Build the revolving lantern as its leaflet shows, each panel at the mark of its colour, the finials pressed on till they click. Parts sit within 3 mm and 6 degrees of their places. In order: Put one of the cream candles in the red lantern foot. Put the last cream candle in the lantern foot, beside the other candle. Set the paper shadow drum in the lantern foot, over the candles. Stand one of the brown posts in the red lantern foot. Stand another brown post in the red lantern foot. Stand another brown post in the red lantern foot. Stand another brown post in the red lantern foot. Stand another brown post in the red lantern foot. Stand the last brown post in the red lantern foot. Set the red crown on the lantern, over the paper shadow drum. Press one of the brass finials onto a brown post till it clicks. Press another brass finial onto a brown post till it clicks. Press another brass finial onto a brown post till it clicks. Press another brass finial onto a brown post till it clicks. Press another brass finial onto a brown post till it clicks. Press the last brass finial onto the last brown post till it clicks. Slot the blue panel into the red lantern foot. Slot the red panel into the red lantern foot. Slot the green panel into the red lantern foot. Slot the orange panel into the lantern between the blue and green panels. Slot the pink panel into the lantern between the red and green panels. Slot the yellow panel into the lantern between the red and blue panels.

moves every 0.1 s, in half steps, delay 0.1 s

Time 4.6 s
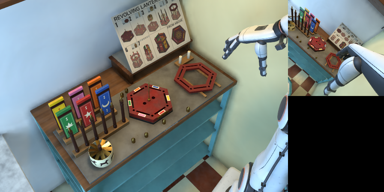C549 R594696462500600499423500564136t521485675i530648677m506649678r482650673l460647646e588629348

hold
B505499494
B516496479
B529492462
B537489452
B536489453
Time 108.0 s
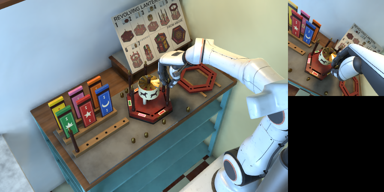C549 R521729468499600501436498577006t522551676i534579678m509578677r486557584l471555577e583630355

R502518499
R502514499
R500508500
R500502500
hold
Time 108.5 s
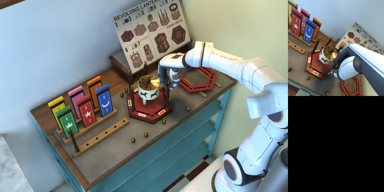C549 R521732468499600501436498577006t522551676i534579678m509578677r486557584l471555577e583630356

hold
Rt501511497i499495498m500495498l500499500
R500498500t501500500i500499500m500499500l500500501
Rt500499500i500501500m500501500l500501500
Rt500499500i500502500m500502500l501501500
Rt500499500i500502500m500503500l501500500
Rt500498500i500503500m500503500
Rt499491500i500510500m500511500r500499503l500500502
Rt499492500i499509500r500498504l500501504
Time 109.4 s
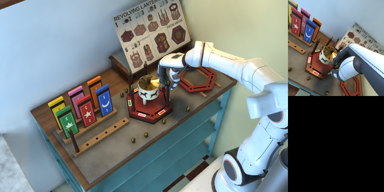C549 R521732468499600501436498577012t522548676i535582678m509581678r486557583l470555577e583630356

Rt500496500m500507500r499501506l500500504
Rr500501505
R502496499t500501500r500501505l501500503
R502476499
R502452499r500500503l501500502
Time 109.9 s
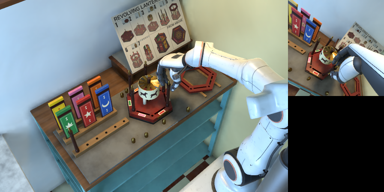C549 R521732468499600501436498577028t522542676i534591678m509591678r486557591l470555582e583630356

R502436499l500500502
R498436499
R484448490
R466462479
R441482463
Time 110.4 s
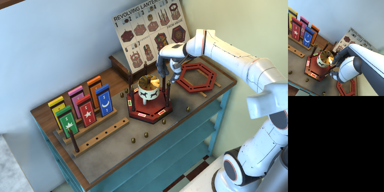C549 R520717467498600501436498577028t521542676i534591678m509591678r486557594l470555585e585630351

R420498451
R410506444
R407508440
R405506441500498500500
R405508441
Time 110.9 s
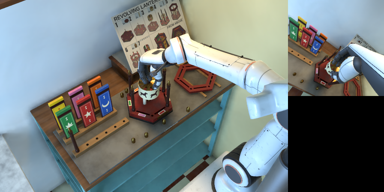C549 R499716454500600502436499577028t521542676i534591678m509591678r486557594l470555585e588631353

R407508440498500501500
R407506440
R407506442
R407508442
R405508441
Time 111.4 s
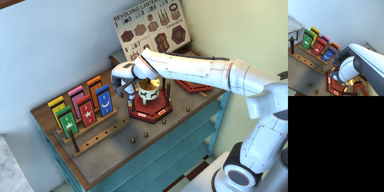C549 R473718439501600502436499577028t521542676i534591678m509591678r486557594l470555585e583629362

R407506440
R407506440
R407506442
R407508442498500501500
R409506442
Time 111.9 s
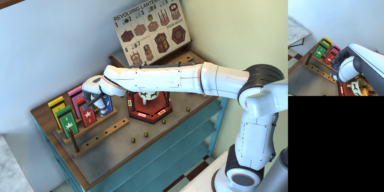C549 R447720423501600502436499577028t521542676i534591678m509591678r486557594l470555585e567630368

R412506445
R417504448499498502500
R437504458
R458502473
R482500489
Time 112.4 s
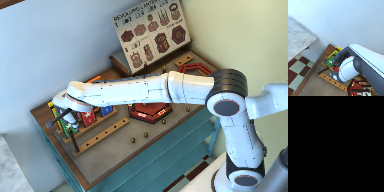C549 R424722409502600501436500577028t521542676i534591678m509591678r486557594l470555585e548635369

R497498497
hold
hold
hold
hold
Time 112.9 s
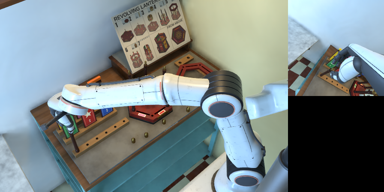C549 R421722407501600501436500577028t521542676i534591678m509591678r486557594l470555585e546636369

R504496501
R505496503
hold
hold
hold
R504514499
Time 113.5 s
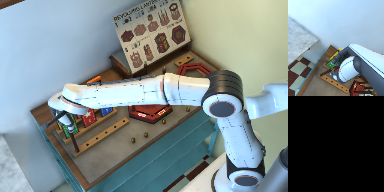C549 R422722407501600501436500577028t521542676i534591678m509591678r486557594l470555585e546636369

R504532499
R502542501
R502540501498500501500
R502536501
R504530501
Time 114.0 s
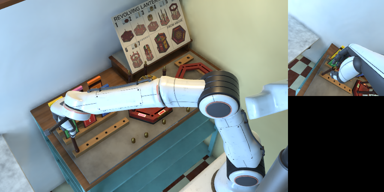C549 R422731407501600500436501577028t521542676i534591678m509591678r486557594l470555585e544637370

R502516501
hold
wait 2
Rt500504500i500495500m500496500
hold
Rt500504500i500495500m500496500
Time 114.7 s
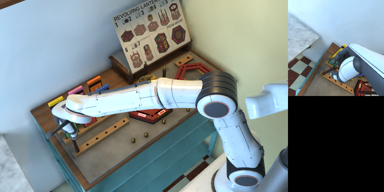C549 R422735408501600500436500577024t521544676i534589678m509589678r486557594l470555585e543637370

Rt500503500i500495500m500496500
Rt500503500i500495500m500496500
Rt500503500i500494500m500496500
Rt500503500i500494500m500496500
Rt500504500i500494500m500496500
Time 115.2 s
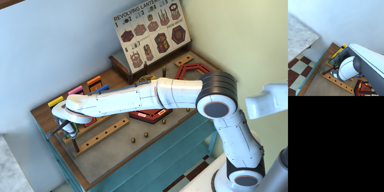C549 R422735408501600500436500577012t522549676i534581678m509583678r486557594l470555585e543637370

Rt500499500i500499499m500495500
Rt500504499i499497499m500499499r500500499
Rt501514495i498494497m500496497r500500496l501501497
Rt502518495i498493498m500495497l501501496
Rt502515495r500500496
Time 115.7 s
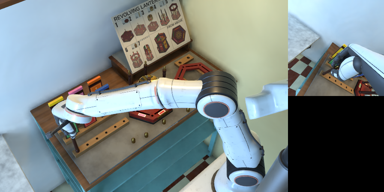C549 R422735408501600500436500577007t521551676i533578678m509581677r486557591l470556583e543637370

Ri499492497m500493497r500500496l501501496
Rt502514496r500500496
Rt502515495r500501496l501501497
Rt502516495m499492496r499501496l500501497
Rl502498500
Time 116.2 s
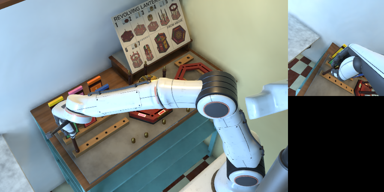C549 R422735408501600500436500577006t521551676i534577678m509581677r486558586l470557577e543637370

Rm499492497l501498500
Rr500500499
Rl502498501
Rt502515495
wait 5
R504480499
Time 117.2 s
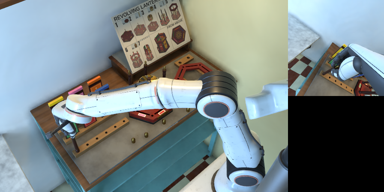C549 R422735408501600500436500577006t521551676i534577677m508581678r486557584l471554577e543637370

R504464501
R507458504
R513466509
R522478516
R527490519
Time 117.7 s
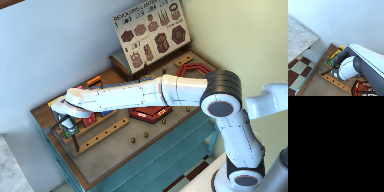C549 R423727408501600500436500577006t521552676i534577677m508581678r486557584l471554577e546636370

R519498513
hold
hold
R522492512
R547486524
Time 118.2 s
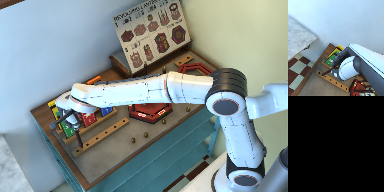C549 R426727411501600500436501577006t521552676i534577677m508581678r486557584l471554577e549635370

R570478538502500499500
R584474544
R592472548
R592474548502500499500
R592480548
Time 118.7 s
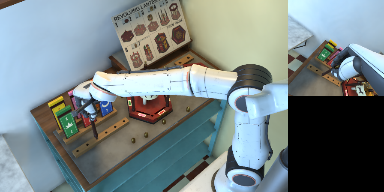C549 R444721421501600501436500577006t521552676i534577677m508581678r486557584l471554577e565631369

R592484550
R592490550502502499500
R593496551
R595502551
R592506550501500498500
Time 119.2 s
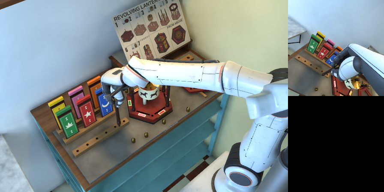C549 R469718434500600502436498577006t521552676i534577677m508581678r486557584l471554577e582629363

R592512550
R590516548
R587518547502500499500
R580518543
R562514533
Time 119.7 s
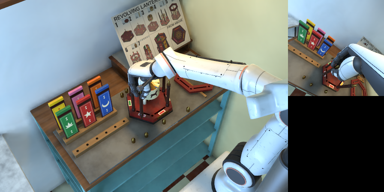C549 R493722447500600502435498576006t521552676i534577677m508581678r486557584l471554577e590631354

R542508523
R522504510503502497500
R507500504
hold
hold
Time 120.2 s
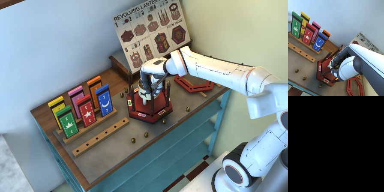C549 R503724452500600504436497577006t521552676i534577677m508581678r486557584l471554577e590631351

hold
hold
R500500500
hold
R500500500
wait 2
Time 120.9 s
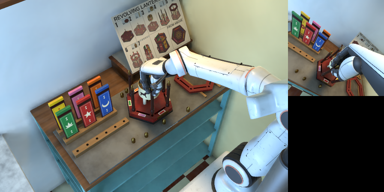C549 R502725452501600504436497577006t521552676i534577677m508581678r486557584l471554577e590631351

R500508500498500501500
R501516502
R502518501
R502514499501498502500
hold
hold
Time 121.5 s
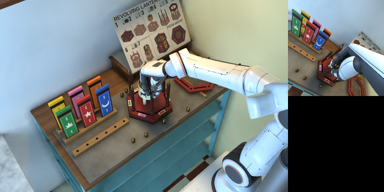C549 R502728452500600503435498576006t521552676i534577677m508581678r486557584l471554577e589631352

hold
hold
R500506500
R502514499
R502518499
R502514499
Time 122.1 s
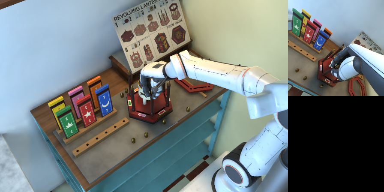C549 R502730452500600503435497576006t521552676i534577677m508581678r486557584l471554577e588631353

R500510500
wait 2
R502500499
Rt501511496i499495498m500494497l500499501
Rt500504499i500498499m500498499
R502498501t500499500i500501500m500501500l500501500
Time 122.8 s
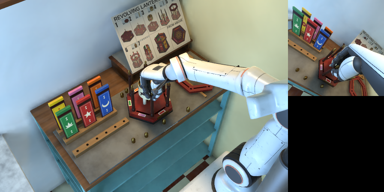C549 R502732452500600503435497576006t521552676i534577677m508581678r486557584l471554578e588630353

Rt500499500i500502500m500501500l501501500
R500498500t500498500i499502500m500502500
Rt500498500i500502500m500502500l501500500
Rt500494500i500507500m500506500r500500502l501500501
Rt500492500i500511500m500507500r500499506l500500502
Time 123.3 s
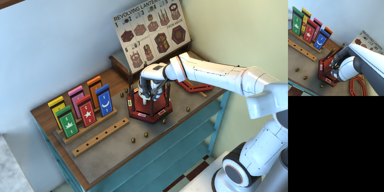C549 R502732452500600503435497576012t521549676i534579678m508584678r486558584l471554578e588630353

Rt500495500
Rt500498501r500500506l500500502
Rr500500503l501500502
R502496499t501497500i499504500m500503500r500500503l501500502
R502476499t501492500i499509501m500509500r499500503l500501502
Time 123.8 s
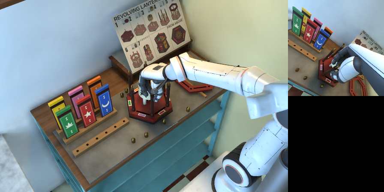C549 R502732452500600503435497576027t521542677i534590678m509591678r486557591l470554581e588630353

R502454499t500486500i500514501m500514500
R500440500t500488500i500512500m500512500l500501501
R501436502l500501502
R504444507
R509458516498498499500
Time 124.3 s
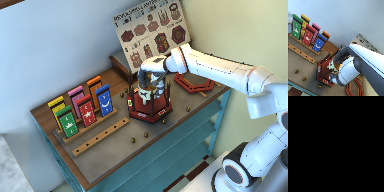C549 R502720452499600504435497576057t521528676i534606678m509606678r486557594l470555583e590631350

R521476542498492499500
R535492569498486501500
R547500586498484501500
R552500595500482500500
R552500597500480500500
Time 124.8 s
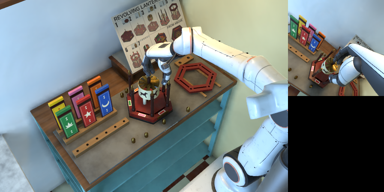C549 R509714466499600502429498570058t521527676i533606678m509606678r486557594l469555584e584630356

R552504597499482498500
R549518594501482498500
R547536586502482499500
R543556579502486499500
R538568572502488499500
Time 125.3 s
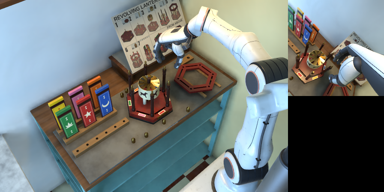C549 R522718491500600500417499556058t521527676i533606678m509606678r486557594l469555584e576631379

R537576566502488499500
R536578564502488499500
R535580562502488499500
R534580563502488499500
R534578563502488499500
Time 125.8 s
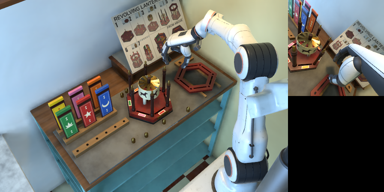C549 R532738510500600500411500545058t521527676i533606678m509606678r486557594l469555584e575639404

R533576561502488499500
R531570553502488499500
R526562544502490499500
R514550525
R504538507
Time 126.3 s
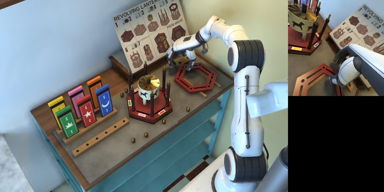C549 R541758526500600499406500534058t521527676i533606678m509606678r486557594l469555584e577654425

R499520498
hold
hold
hold
hold
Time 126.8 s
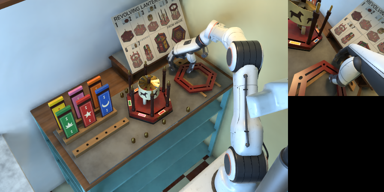C549 R541764527500600500406500534058t521527676i533606678m509606678r486557594l469555584e578656427

hold
R501498496
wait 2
R499498498
hold
R499506498
R499522498
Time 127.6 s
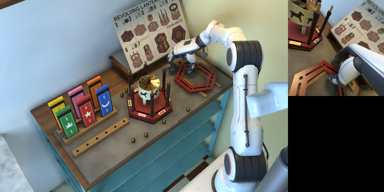C549 R541764527500600500406500534058t521527676i533606678m509606678r486557594l469555584e578656427

R501532498499500498500
R501530498
R500520500
hold
hold
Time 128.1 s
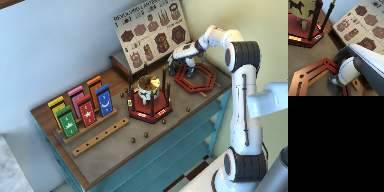C549 R541771527501600499406501534058t521527676i533606678m509606678r486557594l469555584e577658430

hold
hold
Rt500505500i500496500m500495500
hold
Rt500505500i500496500m500495500
Rt500504500i500496500m500495500
